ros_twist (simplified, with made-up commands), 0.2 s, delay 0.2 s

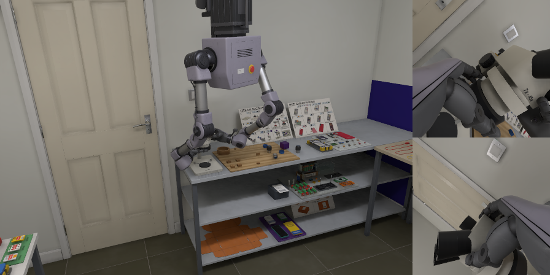R 245 -21 1018, 41 91 11, 89 -42 18, 73, tips 15 4 124, 25 94 125, 5 90 125, -12 43 56, -28 41 51. L 261 23 929, -20 -98 1, -98 20 -1, 96, tips 14 10 123, 26 -105 125, 5 -105 125, -16 -101 122, -39 -97 106. Base. Camera -1098 1268 1639, 68 -65 -33, -70 -71 -5

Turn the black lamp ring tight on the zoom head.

right_twist: {linear: {x: 0.000, y: 0.000, z: 0.000}, angular: {x: 0.00, y: 0.00, z: 0.00}}
right_gripper: {position: 0.058}
right_thumb: {thumb_x: 0.000, thumb_y: 0.000, thumb_z: 0.000}
right_index: {index_x: 0.000, index_y: 0.000, index_z: 0.000}
right_middle: {middle_x: 0.000, middle_y: 0.000, middle_z: 0.000}
right_ring: {ring_x: 0.000, ring_y: 0.000, ring_z: 0.000}
right_little: {little_x: 0.000, little_y: 0.000, little_z: 0.000}
left_twist: {linear: {x: -0.011, y: -0.029, z: 0.001}, angular: {x: 0.00, y: -0.02, z: -1.11}}
left_gripper: {position: 0.096}
left_thumb: {thumb_x: 0.000, thumb_y: 0.000, thumb_z: 0.000}
left_index: {index_x: 0.000, index_y: 0.000, index_z: 0.000}
left_middle: {middle_x: 0.000, middle_y: 0.000, middle_z: 0.000}
left_ring: {ring_x: 0.000, ring_y: 0.000, ring_z: 0.000}
left_little: {little_x: 0.000, little_y: 0.000, little_z: 0.000}
cmd_vel: {linear: {x: 0.000, y: 0.000}, angular: {z: 0.00}}
